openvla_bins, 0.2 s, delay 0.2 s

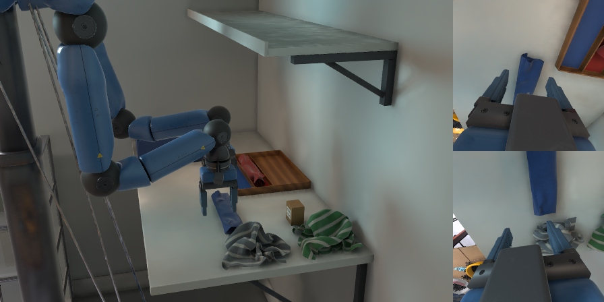R -22 162 1337, 1 94 35, 97 -9 20, 74. L -22 105 1550, 1 94 35, 97 -9 21, 80. Base. Camera 709, -1 -94 -35

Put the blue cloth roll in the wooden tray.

140 135 144 128 128 128 212 129 134 131 128 128 128 209 128 128 128
